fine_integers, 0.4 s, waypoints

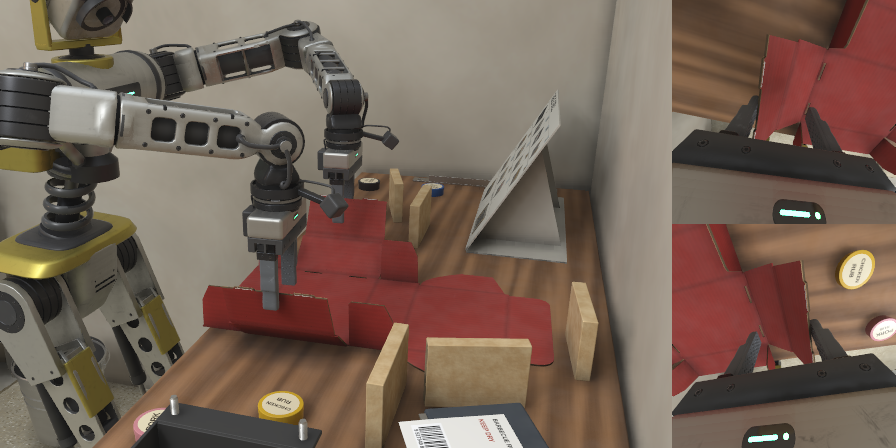R 512 -228 111, 0 0 -100, 10 -99 0, 69. L 480 132 105, 0 -1 -100, 9 -100 1, 64. Base. Camera 869 -1007 515, -31 89 -34, 94 33 0
51244,-22835,11145,-31344,-1607,3,6923,48002,13180,10525,31297,1372,71,6427,0,0,0

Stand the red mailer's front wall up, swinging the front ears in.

50780,-17434,14253,-30238,-6550,-600,7124,44704,11519,15041,31286,1378,140,4827,3,0,0
